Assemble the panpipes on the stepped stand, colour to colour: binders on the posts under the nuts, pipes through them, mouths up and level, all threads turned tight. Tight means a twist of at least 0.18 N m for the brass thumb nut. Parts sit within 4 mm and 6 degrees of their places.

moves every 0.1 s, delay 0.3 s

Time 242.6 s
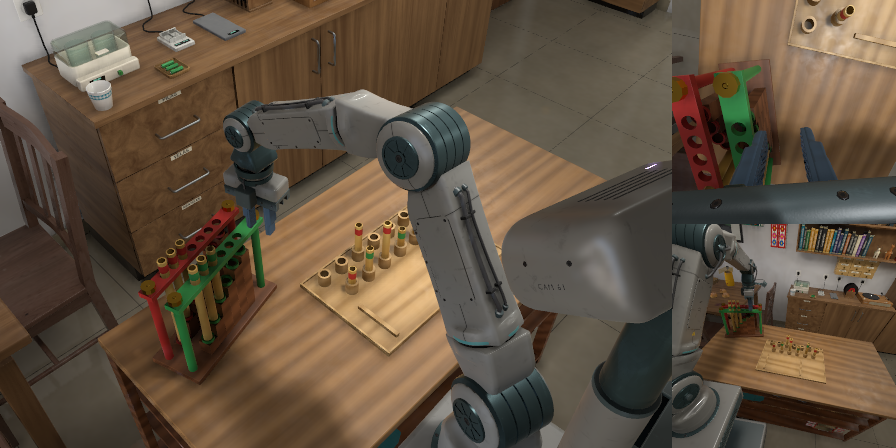C543 R471714476499600500588501453032e532624420

R547513525
R547513526
R546513526
R546513525
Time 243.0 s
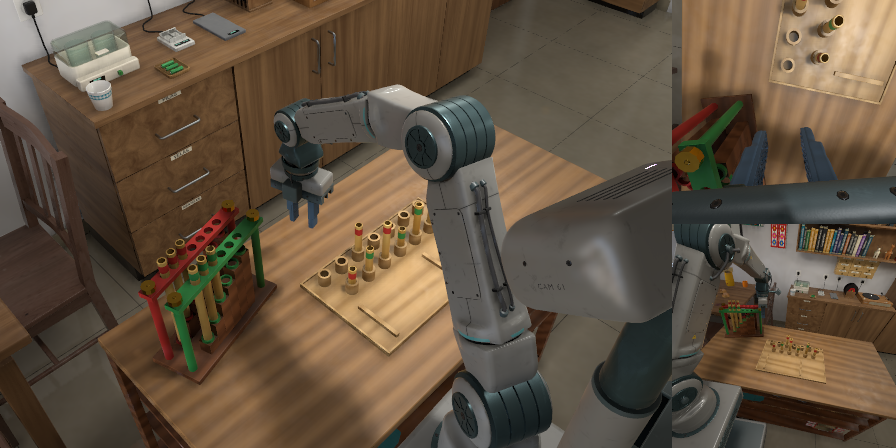C543 R490720487499600501588501453032e540624424

R546513525
R547513525
R544516524
R539521521
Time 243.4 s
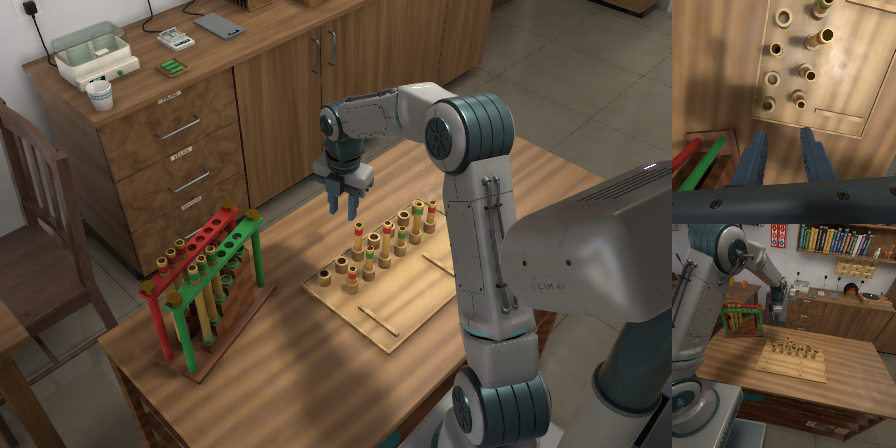C543 R510725497500600500588501453032e547626429

R528524516e507512515
R515524509
R505519502
R501509500
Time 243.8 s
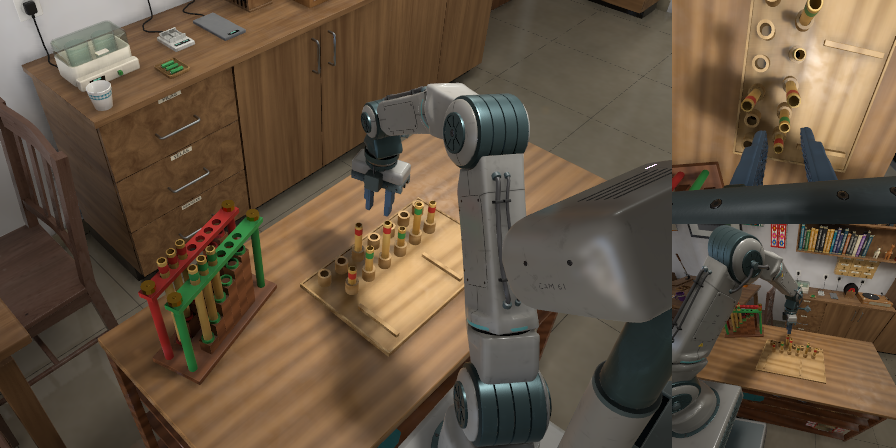C543 R529734508500600500588500453032e553631436

hold
hold
hold
hold
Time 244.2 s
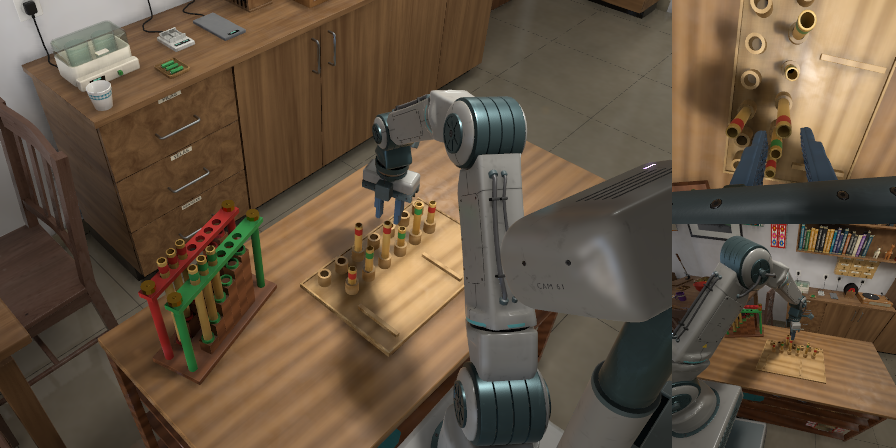C543 R531739508500600501588500453032e553633438

R500509499
R500518499
R500523499
R500522500
R500517499
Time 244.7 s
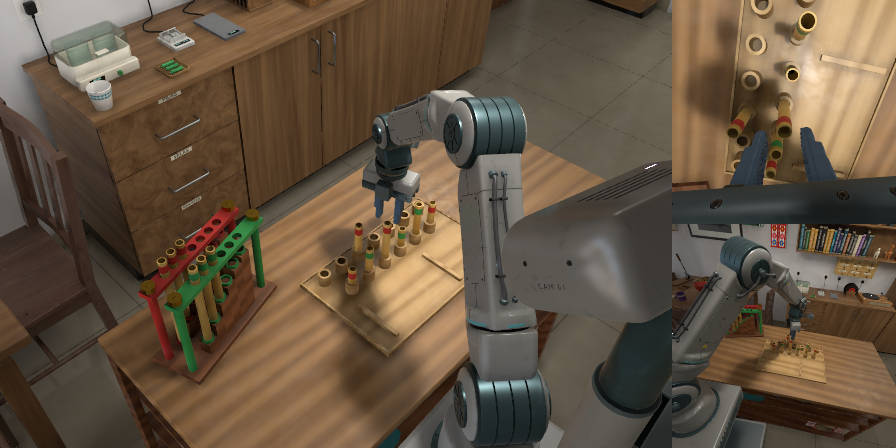C543 R531743508500600501588500453032e552634439

R500511499
R500505500
hold
hold
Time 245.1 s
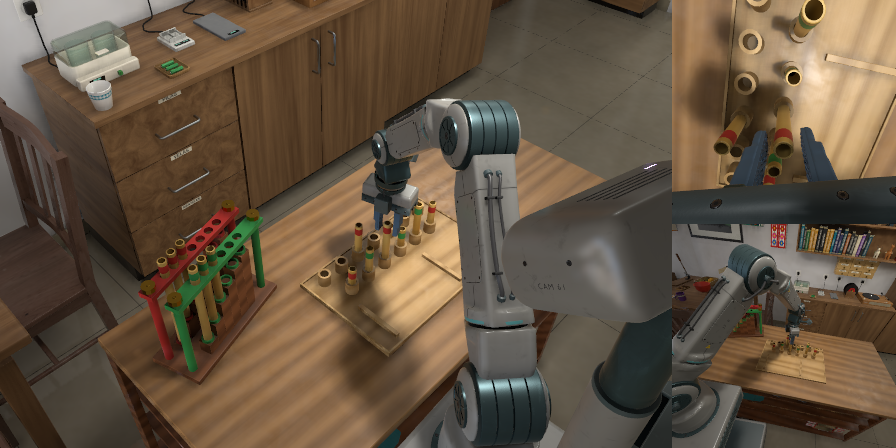C543 R531750508500600501588500453032e552637442

R500500500500500500479
hold
hold
hold
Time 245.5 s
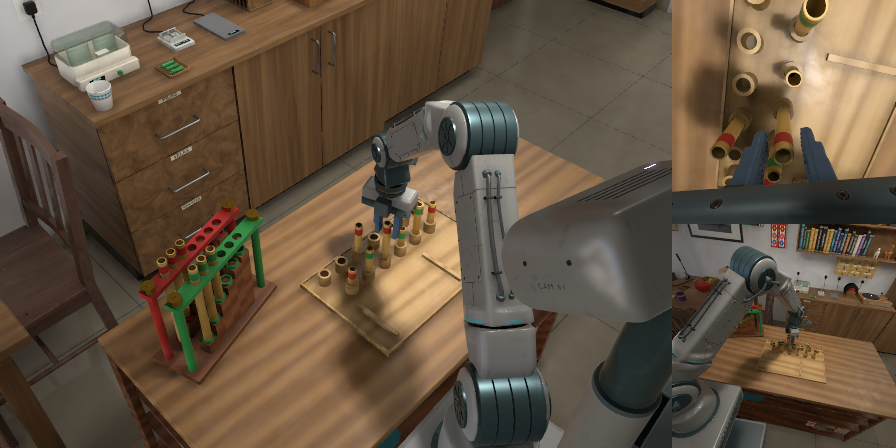C543 R531751508500600501588500453032e552637442

R500498500
R500488500
R499476500
R499463499
R497455498
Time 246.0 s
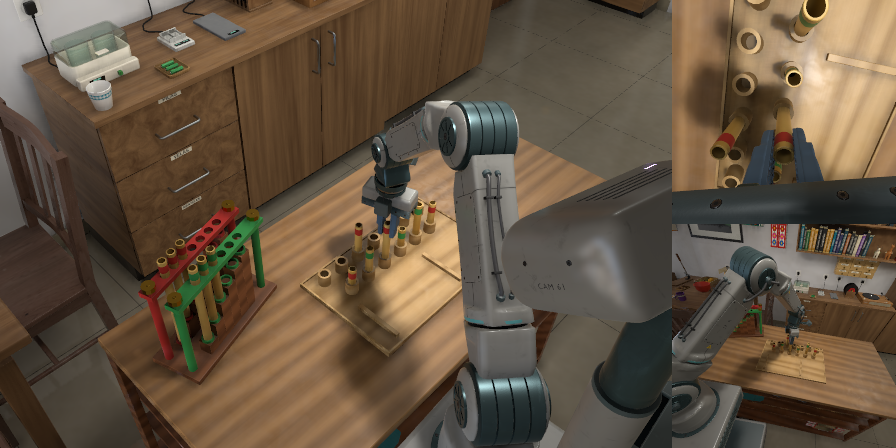C543 R531749508500600501588500453017e552636442

R490451496
R482451494
R473456490
R466462487
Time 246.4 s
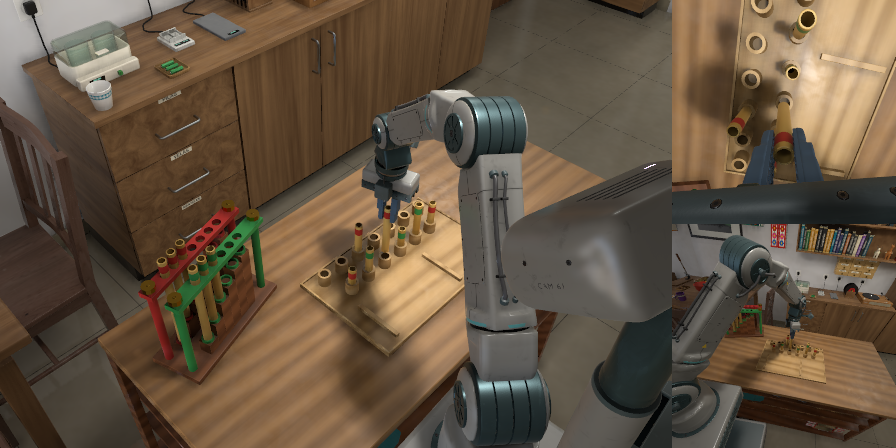C543 R530734508500600501588501453017e553629434

R459469485
R455475483
R453479482
R452481482
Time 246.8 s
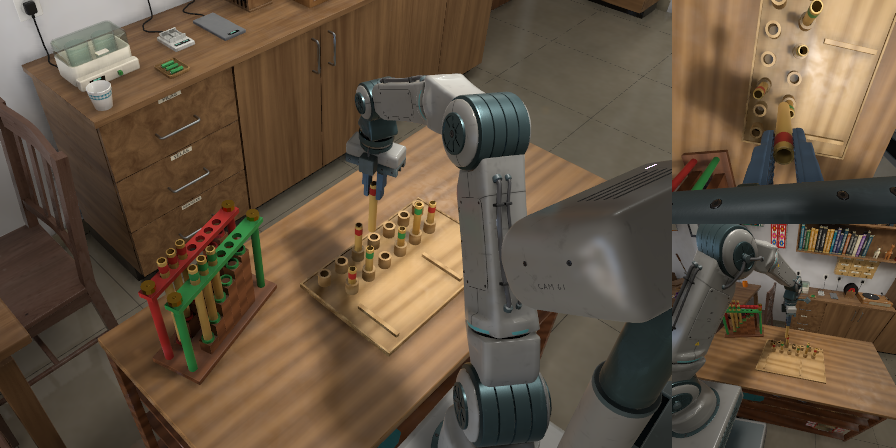C543 R517716503500600501588501453017e548624427

R452481483
R452481483
R452481482
R452481482
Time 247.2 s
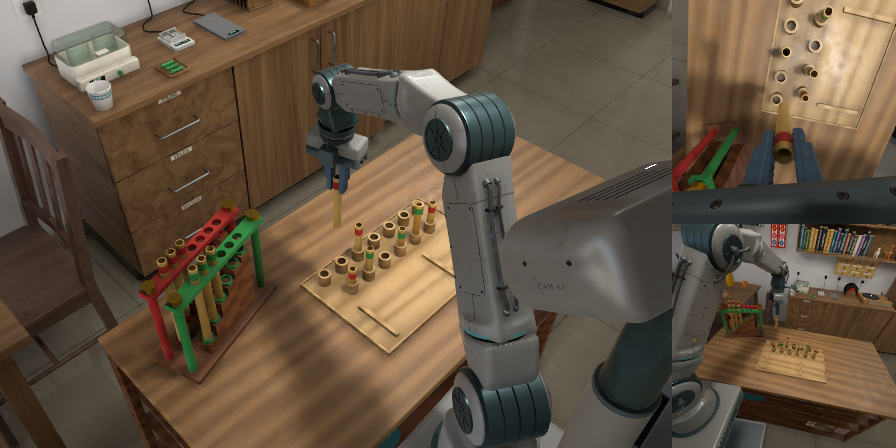C543 R497707496500600501588500453017e541624424

R453481482
R453481483
R452481483
R452481482
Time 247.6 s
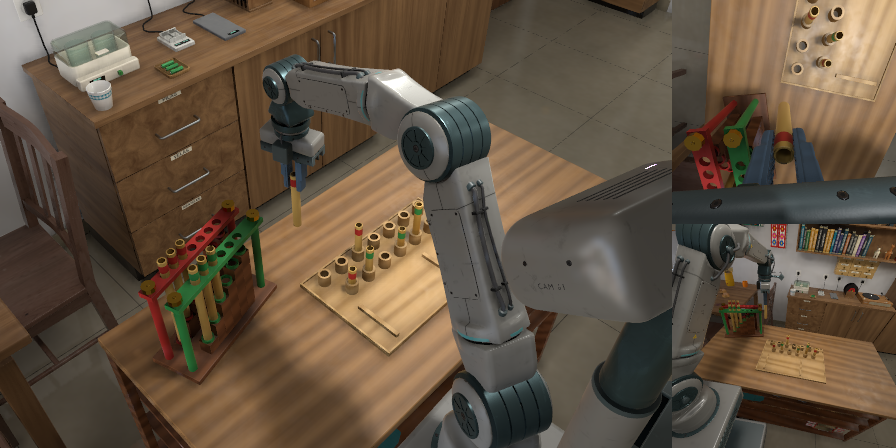C543 R477699488500600501588500453017e532625422

R452481482
R452482482
R452484483
R454489483
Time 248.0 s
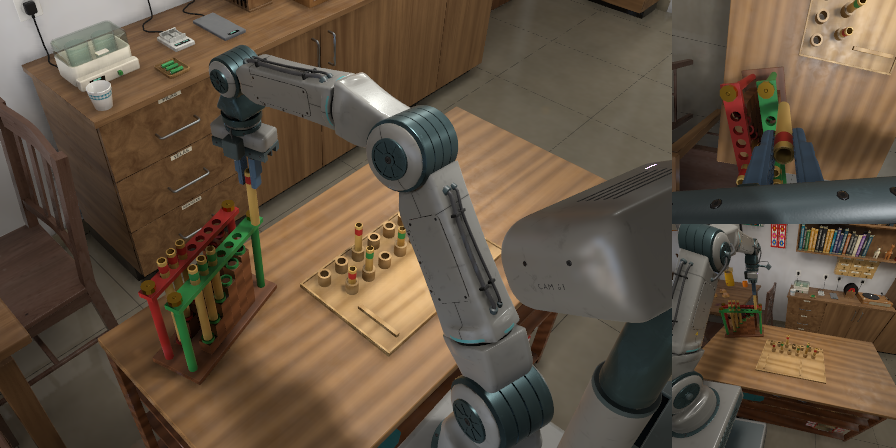C543 R454689480500600500588500453017e521630423

R462505486
R472521490
R485527495
R495524498
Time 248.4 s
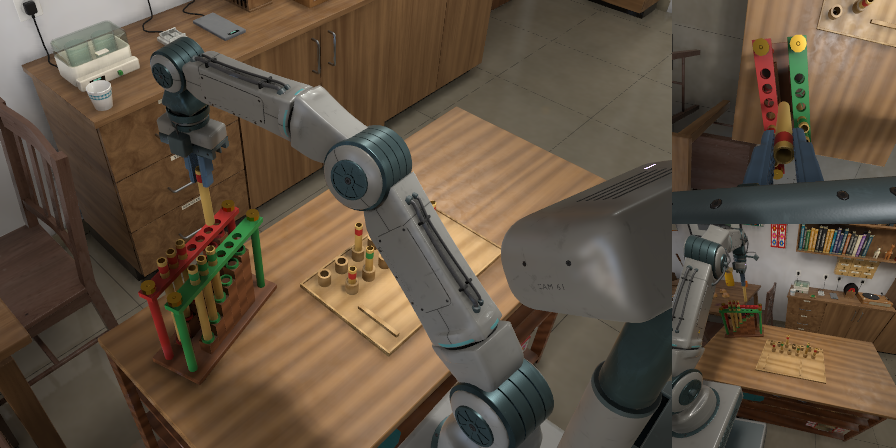C543 R437685473500600500588500453017e506640423

R500513499
R500504500
hold
hold
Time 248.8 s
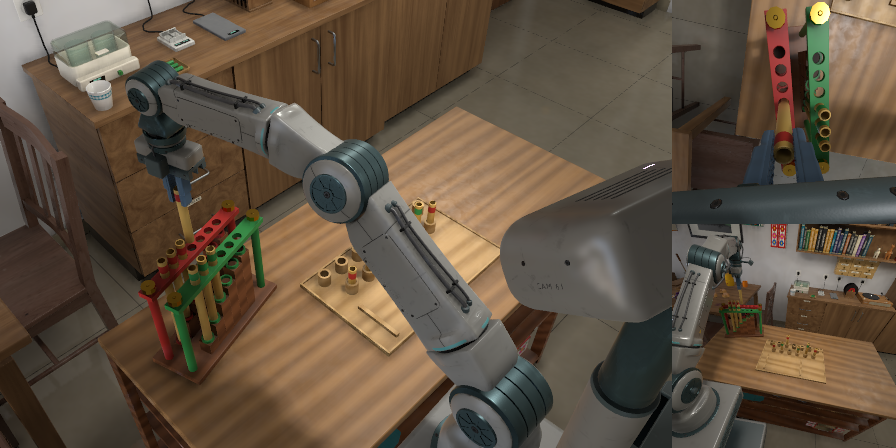C543 R431695471500600500588500453017e504642423

R501505500
R501510500
R500515500
R500520500
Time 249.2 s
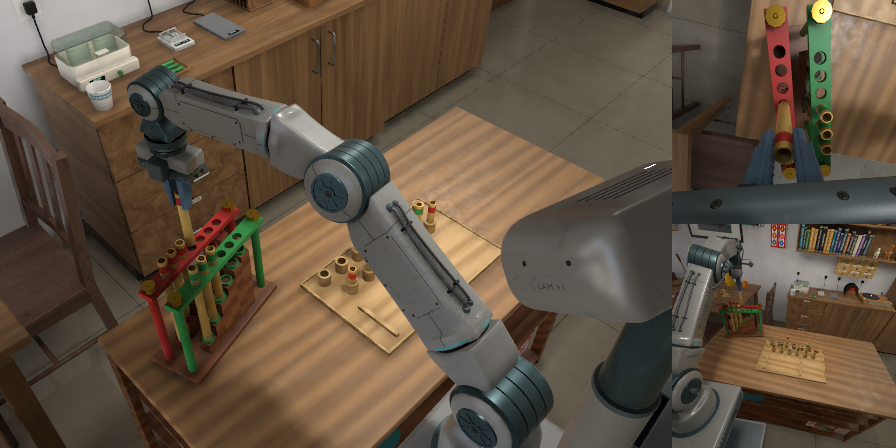C543 R431697471500600500588500453017e505642423

R500532500
R500542500
R500542500
R500535500
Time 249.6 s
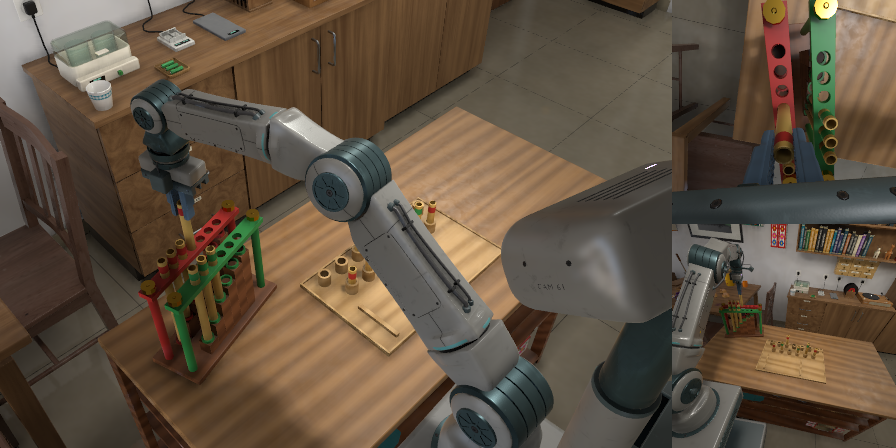C543 R431705471500600500588500453017e505642424

R500523500
R500514500
R501507500
hold
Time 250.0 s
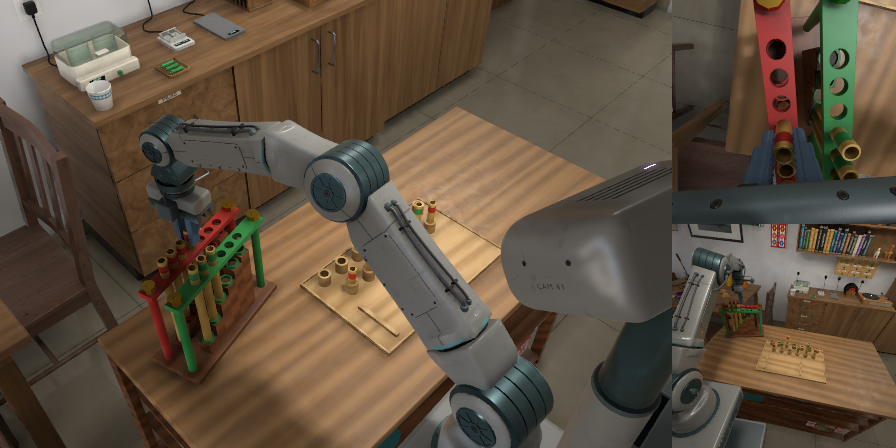C543 R431720471500600500588500453017e504645426

R500501500
hold
R500501500500500500510
hold
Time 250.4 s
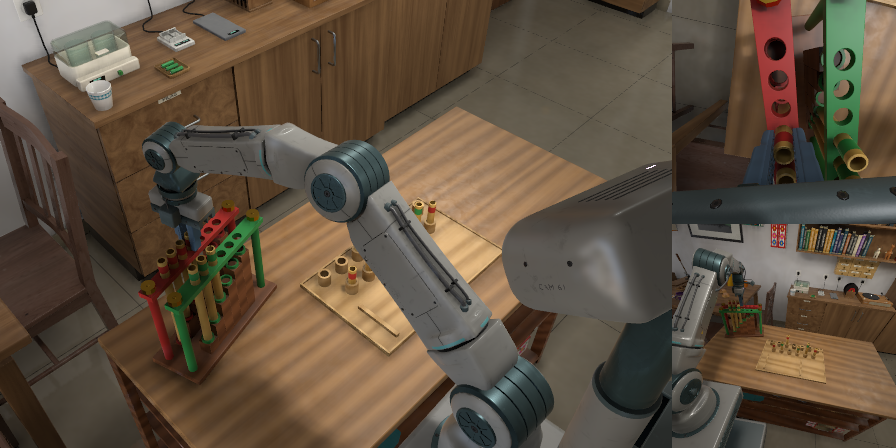C543 R431722471499600500588501453017e504645426

hold
hold
R500497499
R500487500
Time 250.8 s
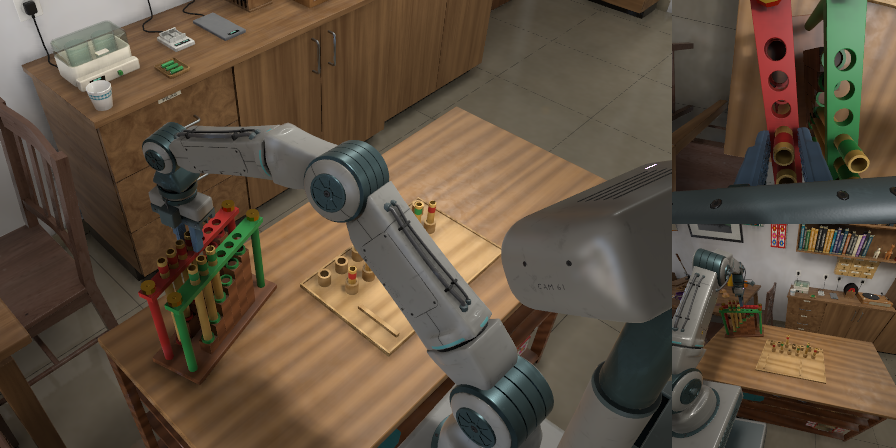C543 R431722471499600500588501453027e504645426

R501475500500500500505
R505467503
R513467506
R527481513
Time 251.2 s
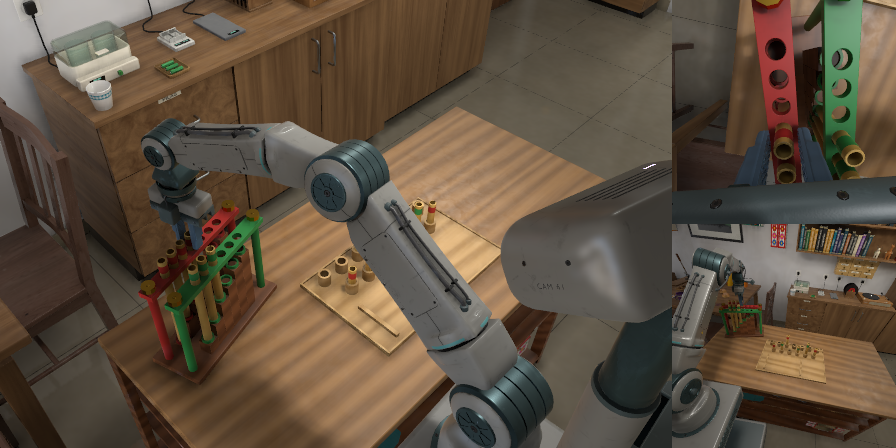C543 R431717471499600500588501453032e505644425

R540498519
R548508523
R550511524
R551512523
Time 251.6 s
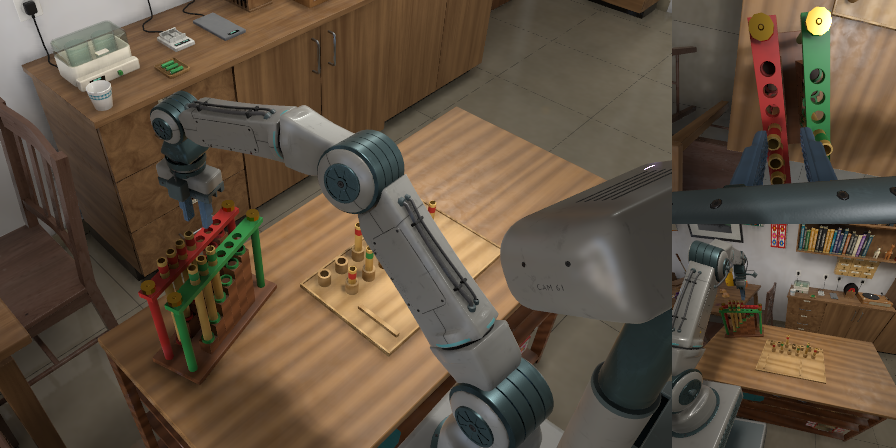C543 R441709476499600501588501453032e512638425

R551512524
R551512524
R551512524
R551512524
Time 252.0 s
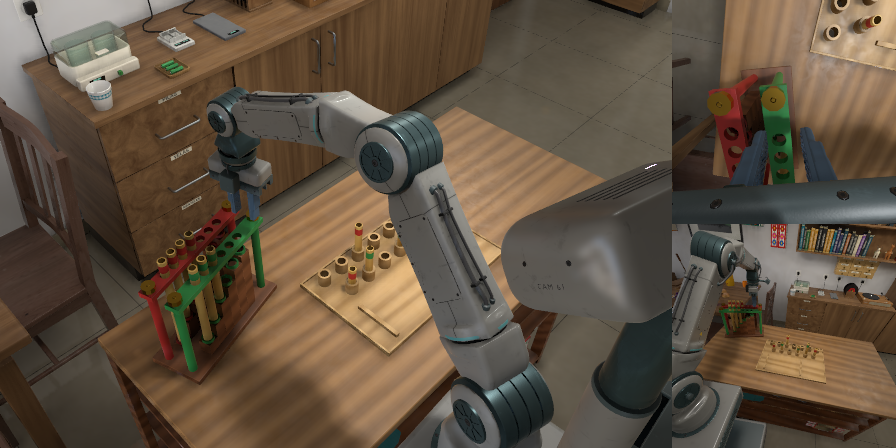C543 R465714488499600500588501453032e525632428

R551512524
R551512524
R551512524
R551513524
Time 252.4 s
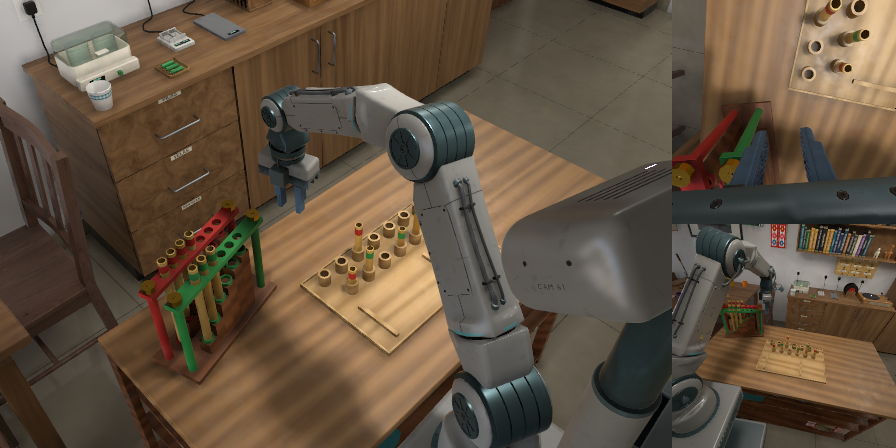C543 R484719496499600500588501453032e535630431

R550513524
R550512524
R551512524
R551512524
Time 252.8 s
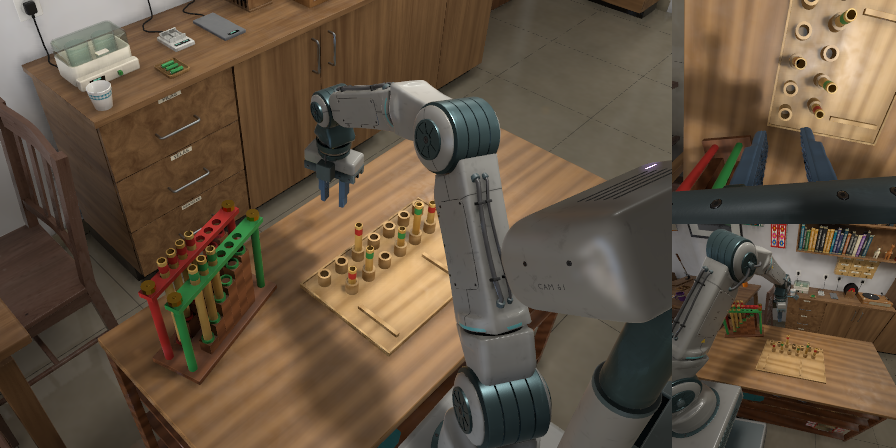C543 R509725508499600500588501453032e544631435

R550512525
R550512524
R550513524
R547517522
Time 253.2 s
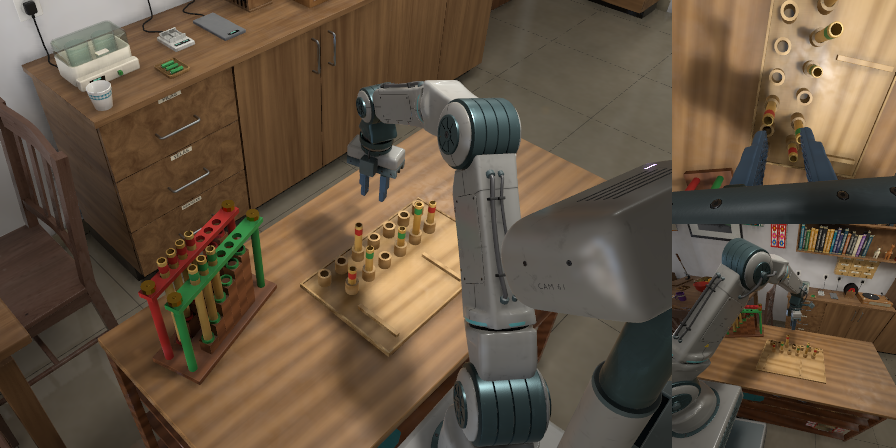C543 R528730517499600500588501453032e553635441

R540521519
R525524512
R511523505
R502515501
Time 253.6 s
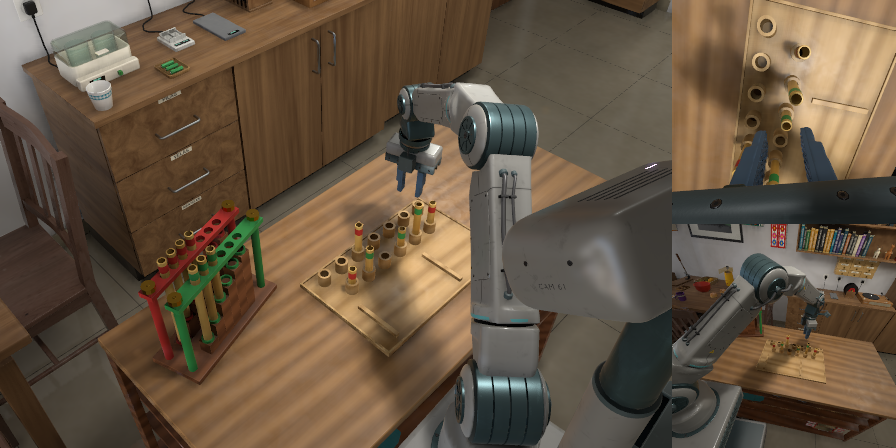C543 R547737526500600500588500453032e562642447

R500505500
hold
hold
hold
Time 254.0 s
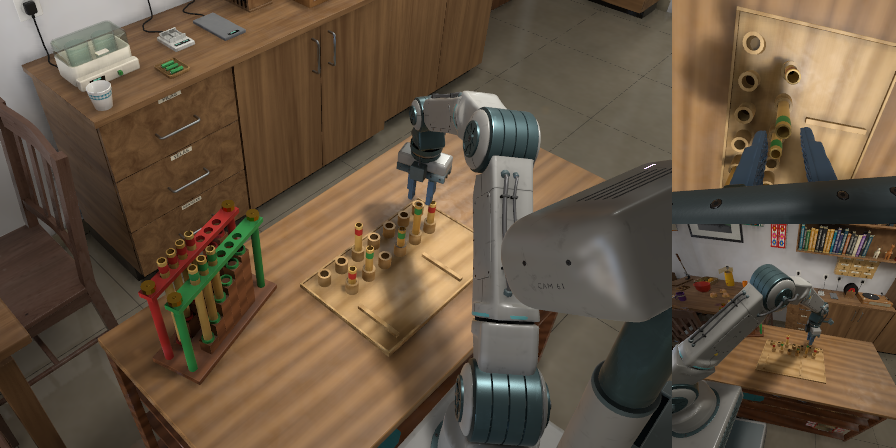C543 R550743528500600501588500453032e563645450

hold
R500509500
R500518500
R500523500
R500522500
R500517499
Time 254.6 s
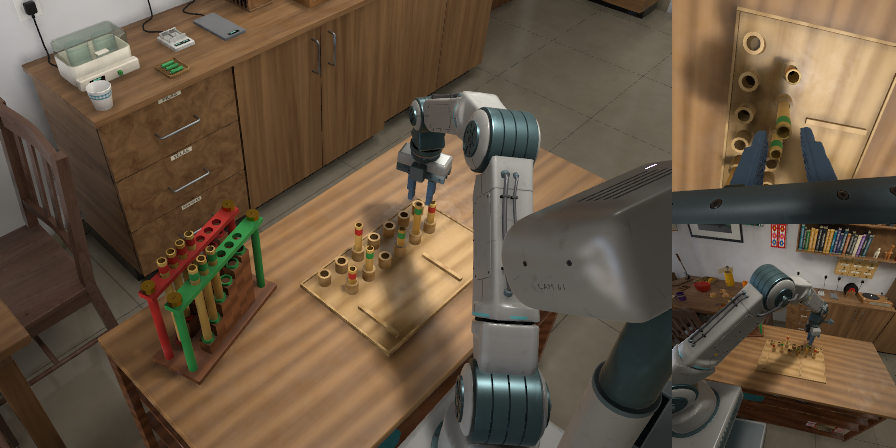C543 R550747527500600500588500453032e563647451

R500511500
hold
hold
hold
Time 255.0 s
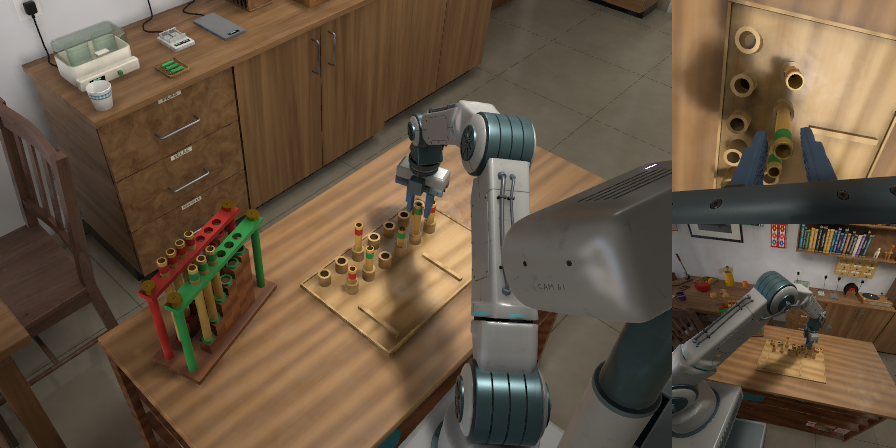C543 R550754527500600501588500453032e563650453

R500500499500500500479
hold
R500500500
hold
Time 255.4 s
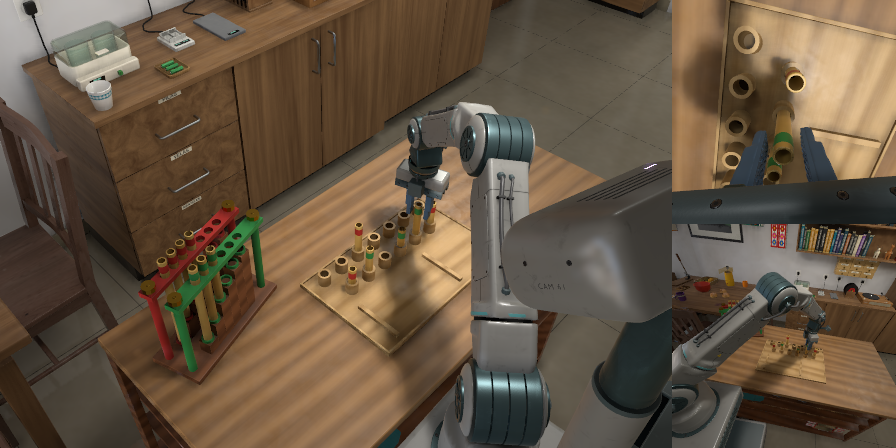C543 R550754527500600501588500453031e563650453

R500494500
R500482500
R499468499
R496456498
R488452493
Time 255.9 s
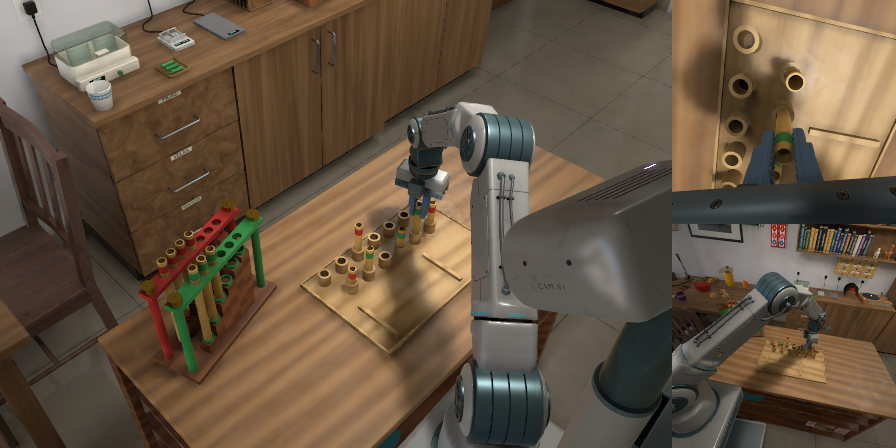C543 R550753527500600501588500453017e563649452

R477454487
R466463480
R459473476e479478480
R455479474
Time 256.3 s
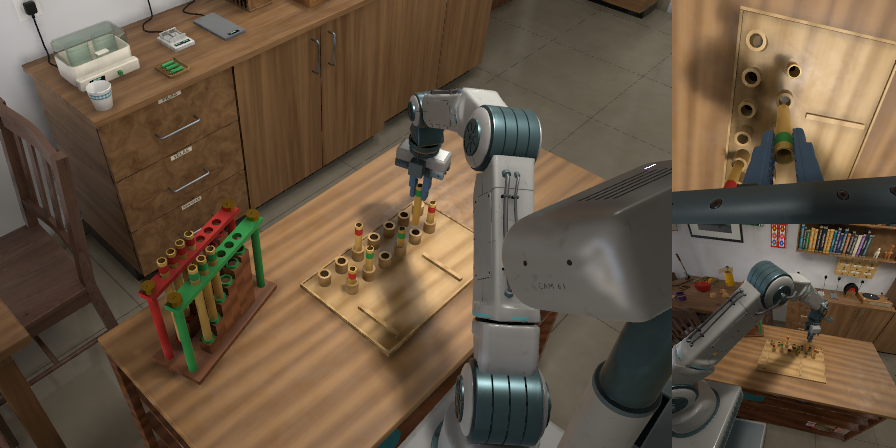C543 R547735525500600501588501453017e561639445

R453481473
R453482473
R454482473
R454482473
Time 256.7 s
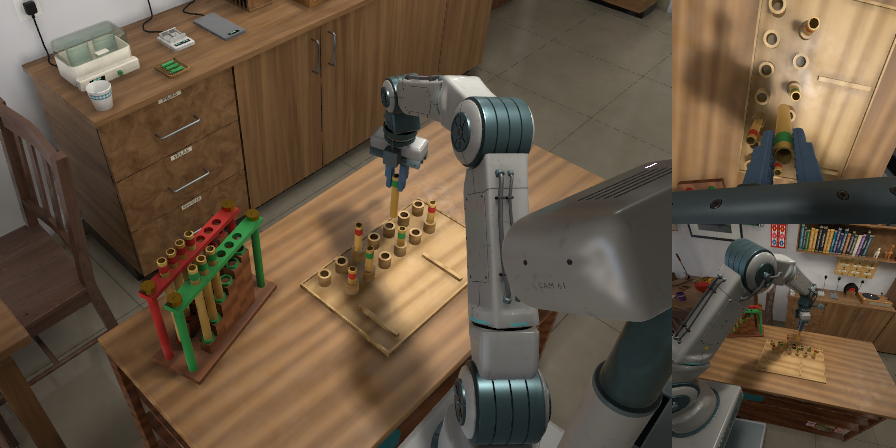C543 R527722514500600501588501453017e553631436

R454481473
R454481473
R454482473
R454482473
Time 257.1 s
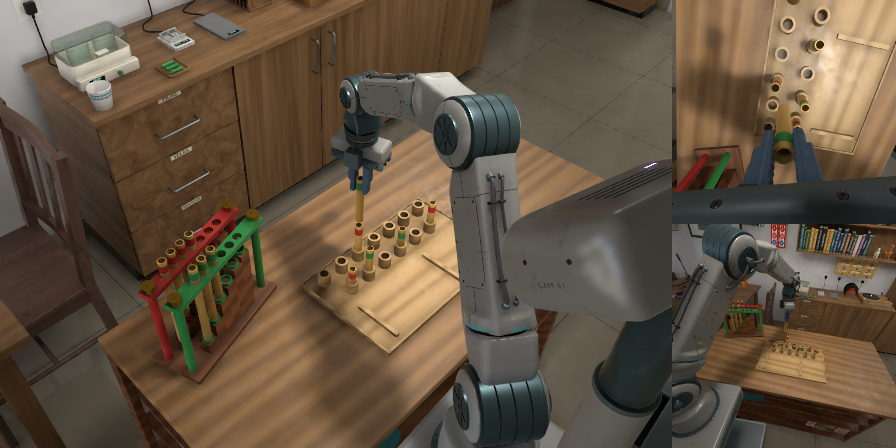C543 R507715503500600501588501453017e545626429

R454481473
R453481473
R453482473
R454482474
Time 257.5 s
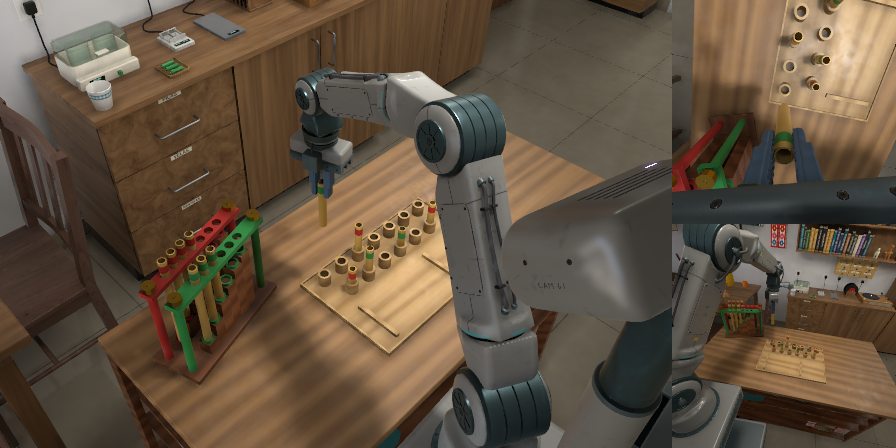C543 R490708492500600501588501453017e538624423

R454482474
R454482473
R453482473
R457487475
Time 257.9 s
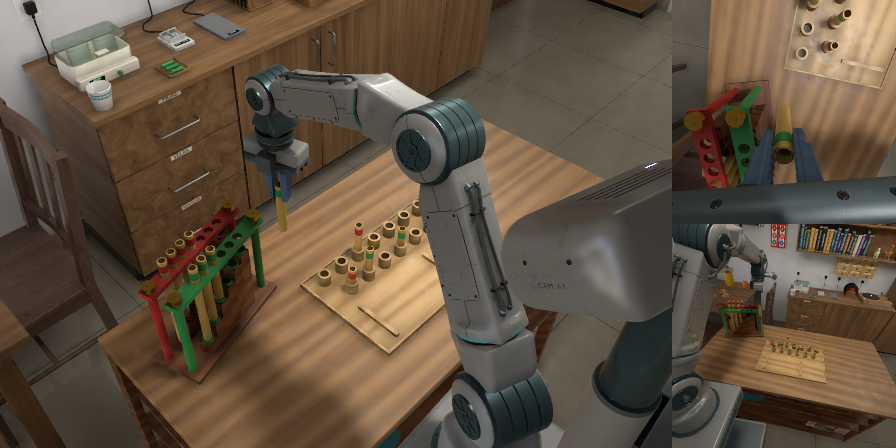C543 R470700481499600500588501453017e530624420

R463495479
R474506485
R487516492
R496517497
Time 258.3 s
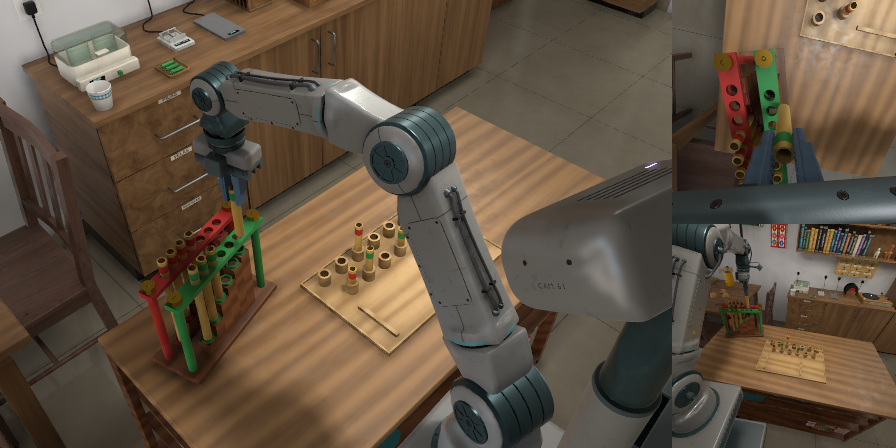C543 R449694469499600500588501453017e521627418

R500509500
R500502500
hold
hold
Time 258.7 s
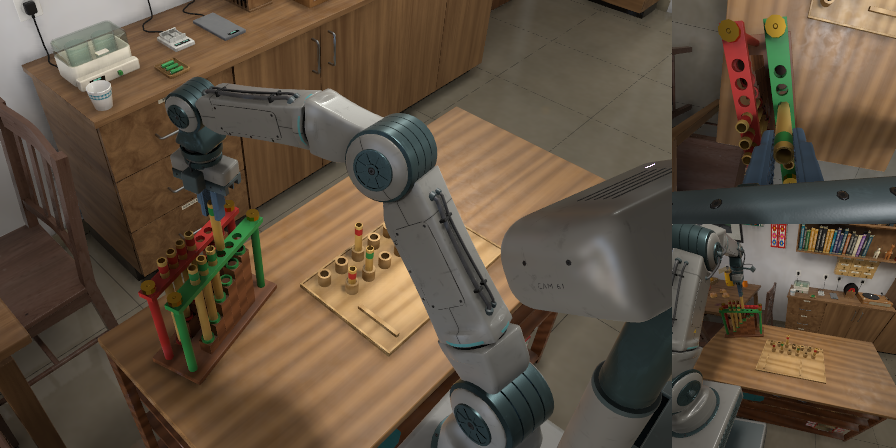C543 R446699467499600500588501453017e519629419

R500504500
R500509500
R500514500
R500517500
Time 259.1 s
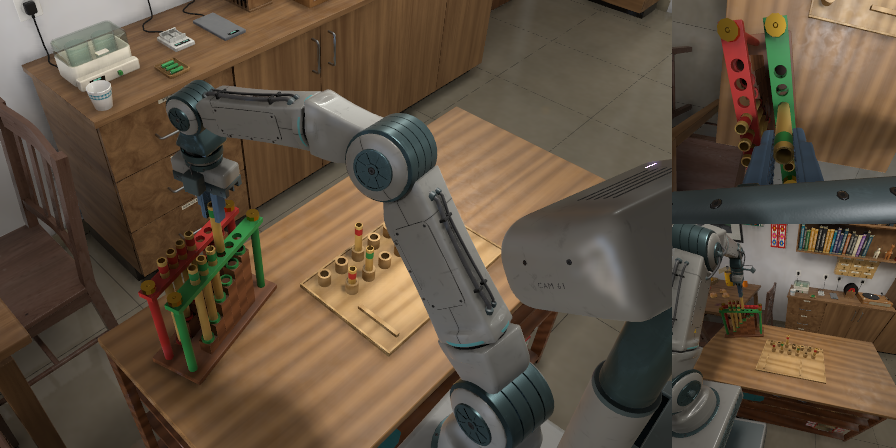C543 R446700467499600500588501453017e519629419

R500527500
R500536499
R500536500
R500529500
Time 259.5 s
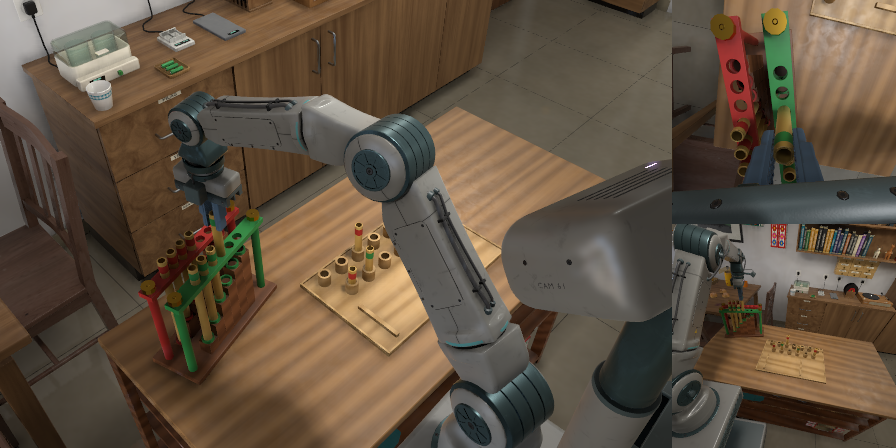C543 R446708467499600500588501453017e518630420

R501520500
R500513500
R500506500
hold
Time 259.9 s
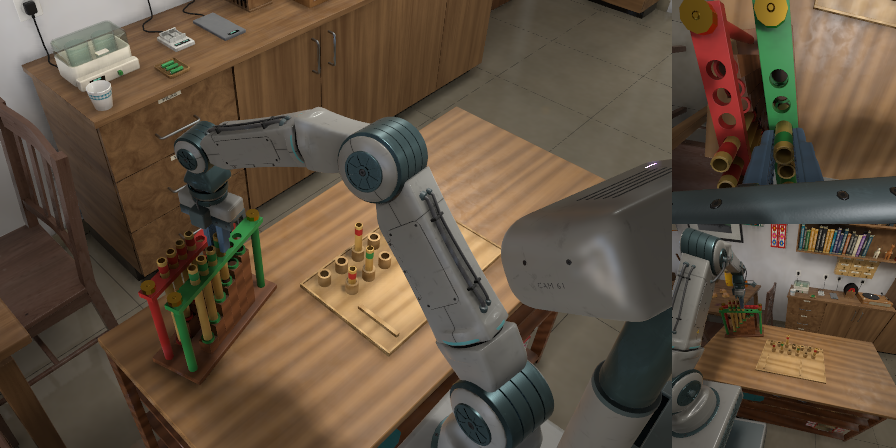C543 R446721467499600500588501453017e516633422

hold
R500501500500500500510
hold
hold
